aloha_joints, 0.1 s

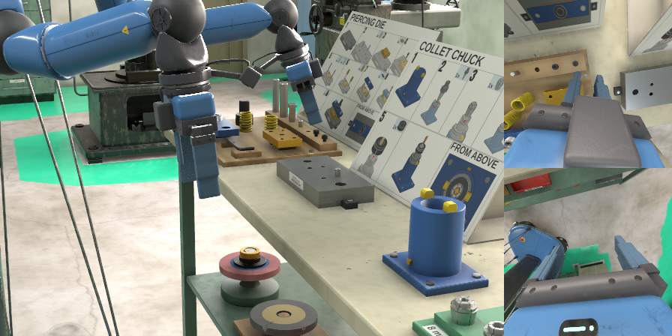R joints 8 19 88 1 -100 132, 574 -283 139, 13 -1 -99, 64 -76 9, 94. L joints 21 6 93 0 -80 2, 519 383 79, 31 12 -94, 38 -93 1, 28. Torso joints 830. Base. Camera 1061 -1270 489, -37 88 -29, 92 38 0
[0.364, 0.107, 1.623, -0.002, -1.390, 0.027, 0.29, 0.141, 0.340, 1.530, 0.011, -1.744, 2.299, 1.00, 0.830, 0.000, 0.000, 0.000]

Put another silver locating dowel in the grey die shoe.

[0.474, 0.095, 1.632, -0.008, -1.391, 0.020, 0.29, 0.141, 0.340, 1.529, 0.010, -1.743, 2.299, 1.00, 0.830, 0.000, 0.000, 0.000]
